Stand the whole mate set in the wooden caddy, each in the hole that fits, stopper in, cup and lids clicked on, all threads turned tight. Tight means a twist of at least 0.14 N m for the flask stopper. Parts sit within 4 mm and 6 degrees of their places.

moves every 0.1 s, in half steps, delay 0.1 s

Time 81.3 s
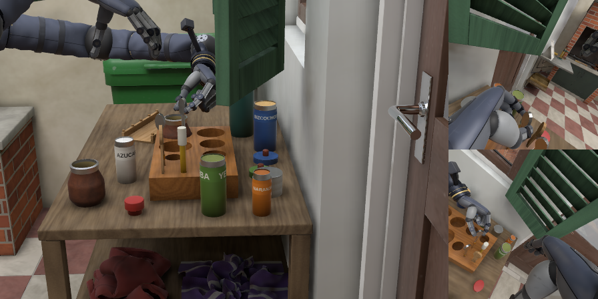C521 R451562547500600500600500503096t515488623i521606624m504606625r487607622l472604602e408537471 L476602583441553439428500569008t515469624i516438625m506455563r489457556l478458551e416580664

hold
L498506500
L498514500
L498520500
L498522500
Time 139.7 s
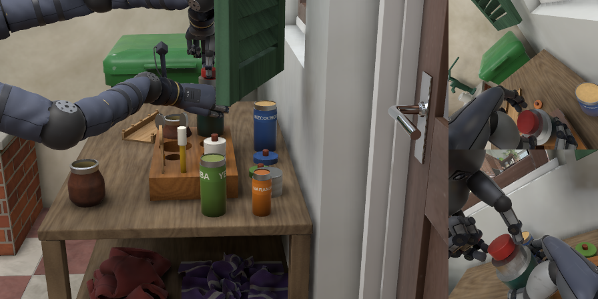C521 R489612638521544587597500477064t515507625i521586625m505586625r487586622l473582609e420594530 L488593639499600500505500400052t515487624i523420626m506420625r490460566l479461559e420547654

hold
L498500498
hold
Rm499491499r501495499
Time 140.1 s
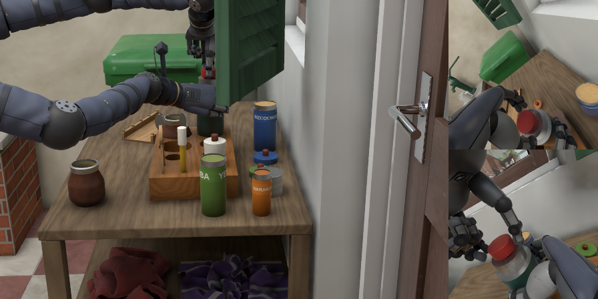C521 R489613639521544587597500477064t515507625i521586625m505586625r487586622l473582609e420594530 L488593639499600500505500400052t515487624i523420626m506420625r490460566l479461559e420547654

L500498500t500495500i500505500m500505500e498488498
L502496500
Lt500495500i500505500m500505500
Lt500496500i500506500m500505500e498490498
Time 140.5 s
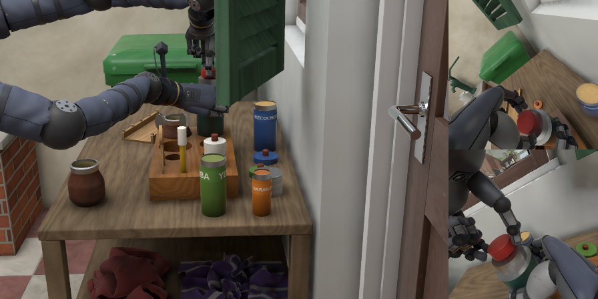C521 R489613639521544587597500477064t515507625i521586625m504586625r488586621l473582609e420594530 L488593640499600500505500400046t515484624i523424626m506424625r490460566l479461559e420545654

L502500500t500501500m500505500
Li500506500m500505500
Li500506500m500505500
Li500506500m500505500
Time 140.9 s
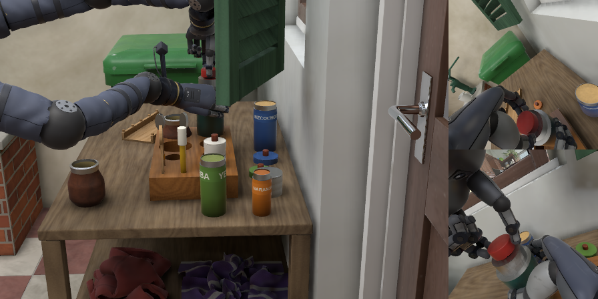C521 R489613639521544587597500477064t515507625i521586625m504586625r488586621l473582609e420594530 L489593639499600500505500400040t515484624i523430626m506429625r490460566l479461559e420544653

Lt501497500i500502500m500501500
Lt501491499i500502499m500501499r500500499l500500499
Lt501485498i499504498m500503498r500500497l500500497
Lt501486498i499506498m500505498l501500497
L500500500500514500500t501486498i499509498m500507498r500500497e494488511
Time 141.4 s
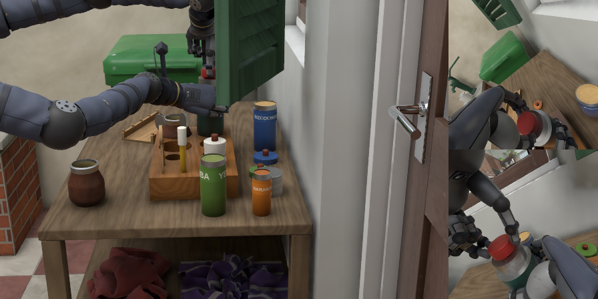C521 R489613639521544587597500477064t515507625i521586625m504586625r488586621l473582609e420594530 L489593640499600500505500400036t515482624i524431625m506431625r490460564l479461557e420544653

L502500500500556500500r500500497l501499497e476470549
L502500500500594500500
L500502500498610500500r500500497
L500502498498612500500r500499497l500500498
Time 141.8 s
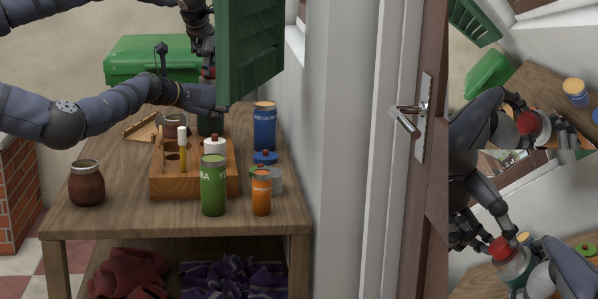C521 R489612638521544587597500477064t515507625i521586625m504586625r488586621l473582609e420594530 L489593639499600501467500406035t515482624i524432625m506432625r490460561l479460555e415540663

L501500496498612500500
L501500496498610500500e449516577
L500502498498604500500t500486498r500499498l500499499
L500502498498598500500
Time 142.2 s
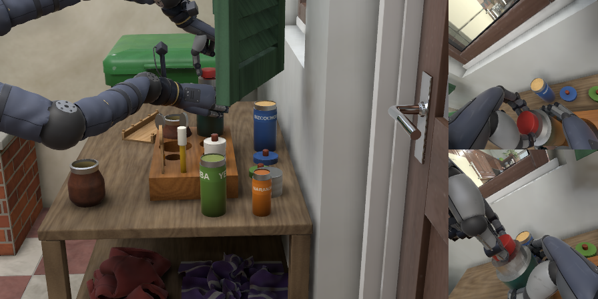C521 R489613638521544587597500477064t515507625i521586625m504586625r488586621l473582609e420594530 L489593639499600501407499462035t515482624i524432626m506432625r490459558l479460553e404542682

L500502498498592500500
L500502498498588500500r499499499l500499499e489526518
L498500498498586502500
L498500498498586502500
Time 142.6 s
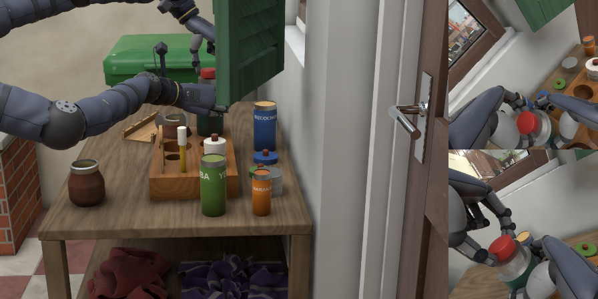C521 R489613639521544587597500477064t515507625i521586625m504586625r488586621l473582609e420594530 L489593639499600501405499532035t514482624i524432626m506431625r490458557l478459552e399548689

L500500498498586500500e528556478
L500500498498592500500e546572455
L498500500498600502500
L496502499498578502500
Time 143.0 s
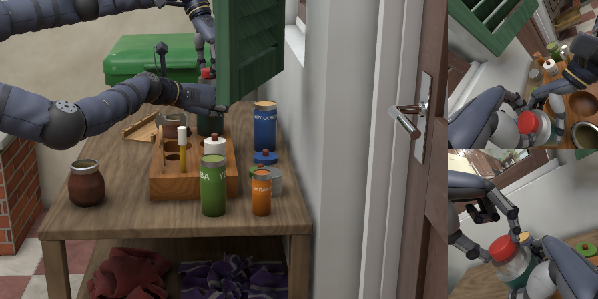C521 R489613639521544587597500477064t515507625i521586625m504586625r488586621l473582609e420594530 L489593638500600501446499584035t514482624i524432626m506431625r490458556l478458551e405559684

L498500498500536500500
L498500500
hold
Lt502487498i499507498r500499499
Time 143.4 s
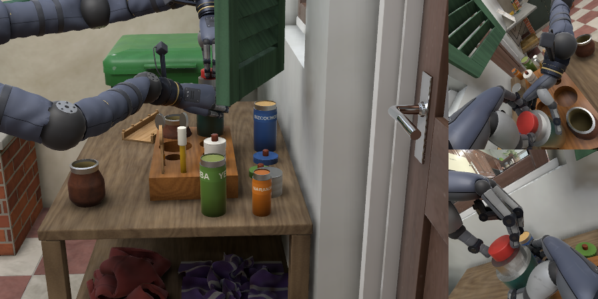C521 R489613639521544587597500477064t515507625i521586625m504586625r488586621l473582609e420594530 L489593638499600500478500598035t514482624i524432626m506431625r490458556l478458551e412561675

Lt501494499i499504499m500503499
L500498500t500501500i500499500m500499500r500501500
Lt500502500i500498500m500498500r500501500
Lt500503500i500497500m500497500
Lt500504500i500497500m500496500
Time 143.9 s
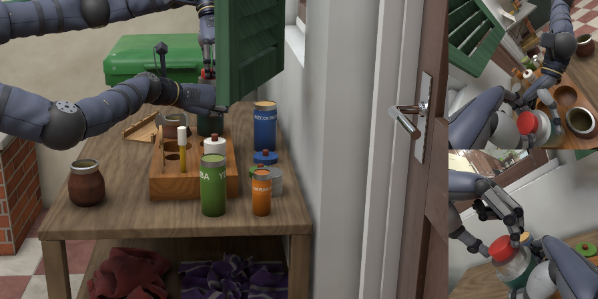C521 R489613639521544587597500477064t515507625i521586625m504586625r488586621l473582609e420594530 L489593638499600500478500598039t514484624i524431626m506430625r490458556l478458551e412560675

Lt500507500i500489500m500490500r500501502l500501502
L500500500500474500500t501502500i500491500m500492500r500501506l500501503
L502502500502432500500r500501505l501503504
L501502504502408500500t501498500l501501505
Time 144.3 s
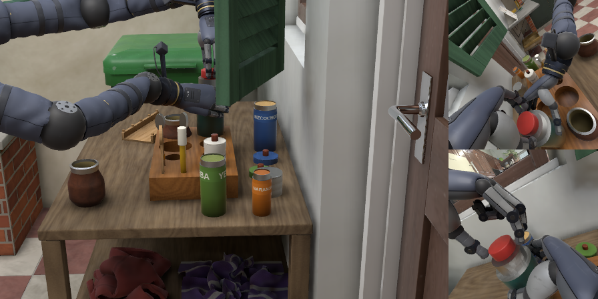C521 R489613638521544587597500477064t515507625i521586625m504586625r488586621l473582609e421594530 L489593638499600500470499596053t514489624i524421626m506421625r490459558l478459553e410561678

Rt500530495m501491499r500495500 L500500502500406498500r500500502
L500498500500410498500r500500502l500500503
L500498498500410498500r500500502
L500500500500410500500r500500502l500500502
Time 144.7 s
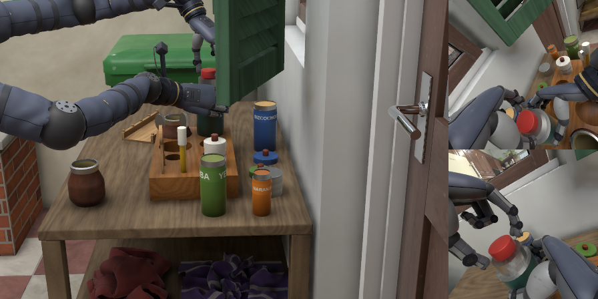C521 R489613639521544587597500477064t515507625i521586625m504586625r488586621l473582609e421594530 L489594639499600501416498555053t515487624i524420626m506420625r490459563l479461558e401560689

L500500500498408500500r500500502
L502500500500400500500r500500502
L502500502502394500500
L500500502502390500500
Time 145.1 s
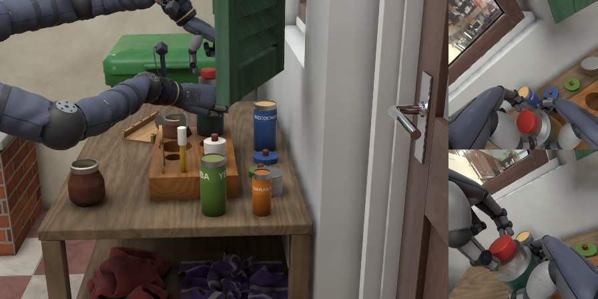C521 R489613639521544587597500477064t515507624i521586625m504586625r488586621l473582609e421594530 L489594639499600500401499487052t515487624i524420626m506420625r490460565l478461559e403556687

L500498502502388500500e553486426
L498500500502388500500
L496502499502388502500e550480405
L496504499501388504500e544458394
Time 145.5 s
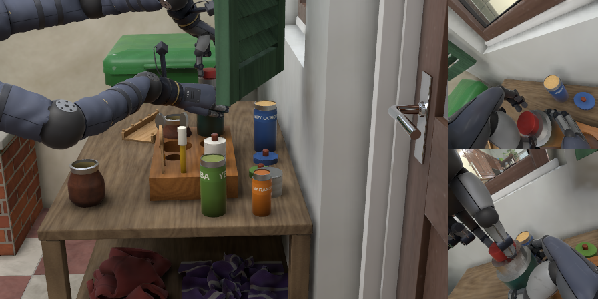C521 R489613639521544587597500477064t515507624i521586625m504586625r488586621l473582609e420594530 L489593640500600499443500418052t515487624i524420626m506420625r490460566l478461559e414554672

L496498499502406502500e530454406
L496496497502448500500
L498498500
hold
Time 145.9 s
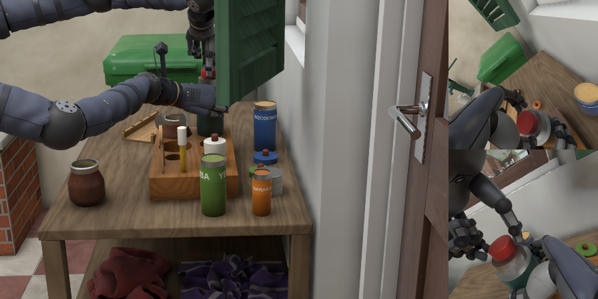C521 R489613639521544587597500477064t515507624i521586625m505586625r488586621l473582609e420594530 L489593639500600500504500400052t515487624i524420626m506420625r490460566l478461559e420547654

hold
hold
hold
hold
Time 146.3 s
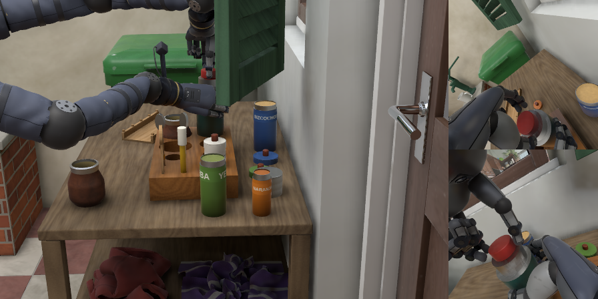C521 R489613639521544587597500477064t515507624i521586625m505586625r488586621l473582609e420594530 L489594640499600500505500400052t515487624i524420626m506420625r490460566l478461560e420547654

hold
L500502498t500495500i500505500m500505500e498492498
L500504498e498492498
L500500500t500495500i500505500m500505500e498490498
L500498500t500496500i500506500m500505500e498488498
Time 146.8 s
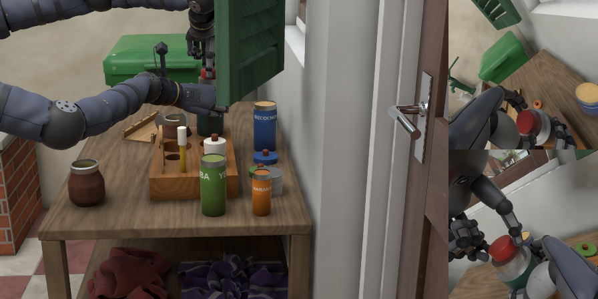C521 R489613639521544587597500477064t515507624i521586625m505586625r488586621l473582609e420594530 L489594639499600500505500400046t515484624i524423626m506424625r490460566l478461560e420546654

Lt500496500i500506500m500505500
L498498500t500501500i500506500m500505500
Li500506500m500505500
Li500501500m500505500
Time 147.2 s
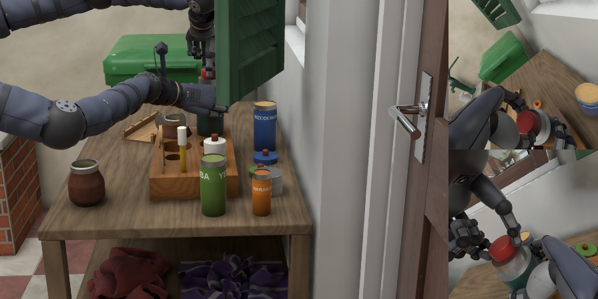C521 R489613639521544587597500477064t515507624i521586625m505586625r488586621l473582609e420594530 L488594639499600500505500400038t515482625i524429626m506429625r490460566l478461560e420544653

Lt500495499i499503499m500501499
Lt501489499i499504499m500502499r500500499l501500499
L500500498t501485498i499507498m500504498r500500497l501500497
L500500498500508500500t501485498i499508498m500506498
L502500500500546500500i499509498m499507498r500500497e482474537
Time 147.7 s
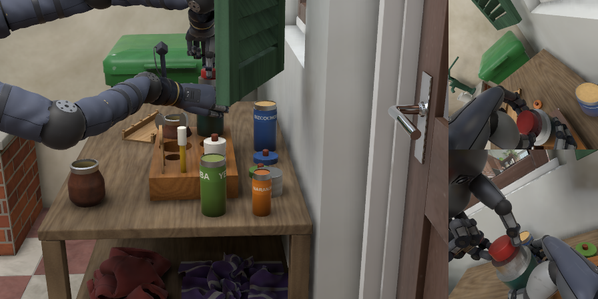C521 R489613639521544587597500477064t515507624i521586625m505586625r488586621l473582609e420594530 L488594639499600500505500400036t515482624i524430626m507431625r490460565l479461558e420544653

L502500500500588500500r500500497l501500498
L500500500498608500500l501500498
L500500500498612500500t501486497m500506498r500500497l500500498
L502500498498610500500l500500498
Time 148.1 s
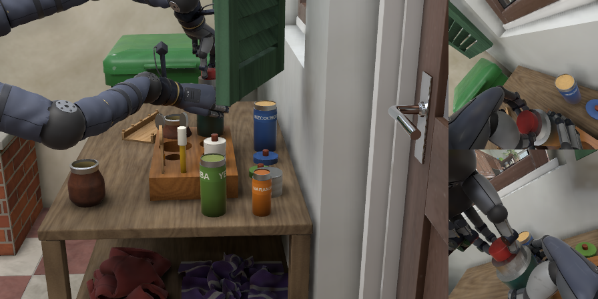C521 R489612638521544587597500477064t515507624i521586625m505586625r488586621l473582609e420594530 L489594639499600500451500413035t515481625i524431626m506431625r490460561l479460555e413540667

L503500496498610500500t500486497r500499497l500500498e448516579
L501500496498606500500
L499500496498600500500r500499498l500499498
L500500498498594500500
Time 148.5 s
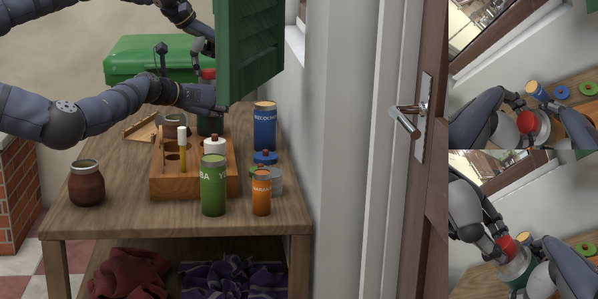C521 R489612638521544587597500477064t515507624i521586625m505586625r488586621l473582609e420594530 L489594639499600501403499477035t515481624i524431626m506431625r490459558l479460553e403544684

L500500498498588500500e487522520
L500500498498586502500r499499499l500499499
L500500498498586502500
L500500498498586500500e525556482
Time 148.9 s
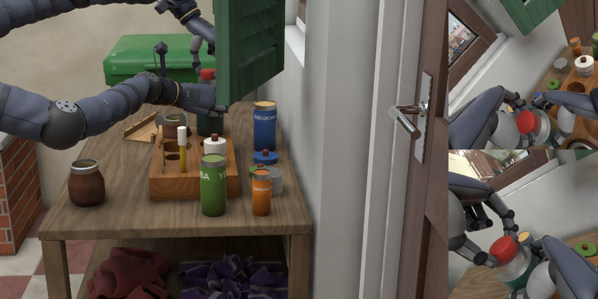C521 R489612638521544587597500477064t515507624i521586625m505586625r488586621l473582609e420594530 L489594638499600501410499544035t515481624i524431626m506431625r490459557l478459552e399549689

Rt502530496i499484499m500491499 L498498498498590500500e543570461
L498500500500598500500
L496500497498584500500
L497498495500546500500
